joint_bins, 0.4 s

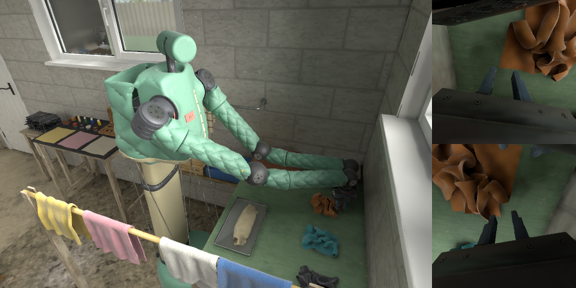R joints 50 -17 -32 32 14 -82 -78, 920 186 864, 0 0 -100, 94 34 0, 30. L joints 36 6 -4 60 7 -95 -93, 928 299 858, 0 0 -100, -100 7 0, 32. Torso joints 932. Base. Camera 765 -1029 1974, -37 77 -53, 92 40 -6

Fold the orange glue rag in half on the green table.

125 132 128 150 128 111 131 69 129 129 128 140 129 115 129 75 102 128 128 128
